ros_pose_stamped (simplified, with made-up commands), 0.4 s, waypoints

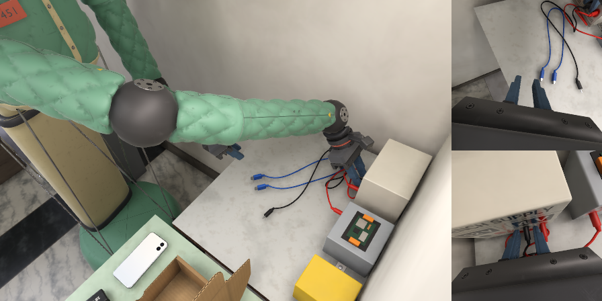R 939 262 51, 57 -8 -82, -15 -99 0, 26. L 601 158 88, 41 41 -82, 71 -71 0, 24. Base. Camera 953 -366 810, -40 53 -75, 85 52 -9
right_pose: {position: {x: 0.9392, y: 0.2621, z: 0.0506}, orientation: {x: 0.950, y: -0.071, z: 0.302, w: 0.021}}
right_gripper: {position: 0.0263}
left_pose: {position: {x: 0.6013, y: 0.1584, z: 0.0879}, orientation: {x: -0.881, y: -0.365, z: -0.278, w: 0.115}}
left_gripper: {position: 0.0243}
base: {forward: 0.0000, left: 0.0000, turn_left: 0.000}

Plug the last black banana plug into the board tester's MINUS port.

right_pose: {position: {x: 0.9145, y: 0.2609, z: 0.0728}, orientation: {x: 0.951, y: -0.069, z: 0.300, w: 0.022}}
base: {forward: 0.0002, left: 0.0000, turn_left: -0.001}
